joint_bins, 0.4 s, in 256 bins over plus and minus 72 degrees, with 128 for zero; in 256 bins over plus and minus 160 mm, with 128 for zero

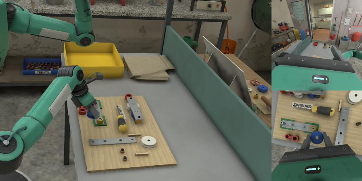R joints 62 28 -69 114 -128 83 38, 561 -12 922, 37 31 -88, 64 -77 0, 44. L joints 68 33 -13 127 -112 77 10, 521 142 1378, 68 -73 -7, -73 -65 -22, 110. Torso joints 614. Camera 788 -1147 1665, -5 88 -48, 99 12 11

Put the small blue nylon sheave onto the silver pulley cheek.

131 114 124 113 135 120 106 79 128 128 128 128 128 128 128 255 128
